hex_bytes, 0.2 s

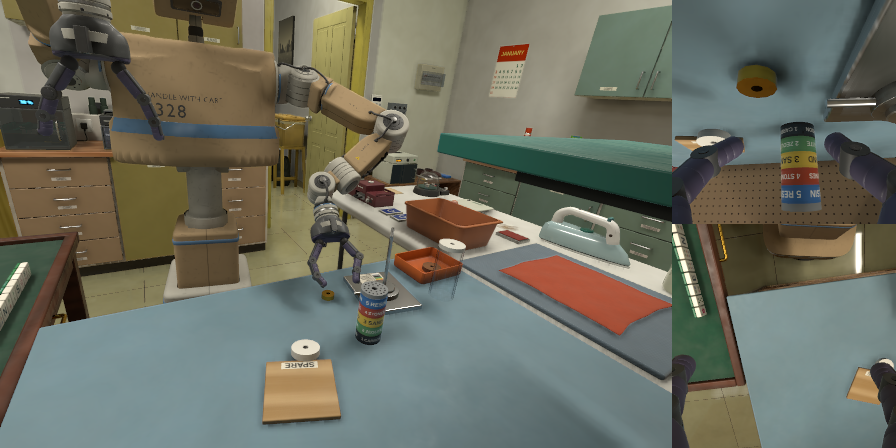R -351 72 527, 0 100 0, 95 0 33, 126, tips 0 -74 146, 0 74 147. L 39 368 638, 25 66 -71, 94 1 34, 60, tips 0 38 146, 0 -38 147. Base. Camera 425, 3 35 94, 100 -8 0

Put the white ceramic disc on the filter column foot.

80080080080080080000080080080080080080070265B9788A27E288D85C800800800800800800800800800
